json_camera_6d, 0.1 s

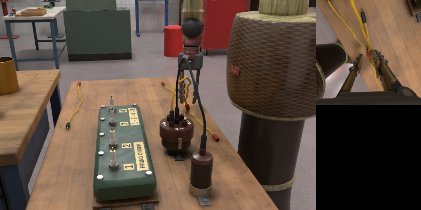R 124 -29 1233, -3 96 27, -96 -10 26, 34. Base. Camera 512, 0 -92 -39
{"arm": {"position": [0.124, -0.029, 1.233], "rotation": [-0.282, 0.251, -0.926, -0.959, -0.101, 0.265], "gripper": 0.034}, "base": [0.000, 0.000, 0.000]}

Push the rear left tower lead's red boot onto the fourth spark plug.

{"arm": {"position": [0.120, -0.010, 1.236], "rotation": [-0.303, 0.211, -0.929, -0.952, -0.113, 0.285], "gripper": 0.034}, "base": [0.000, 0.000, 0.000]}
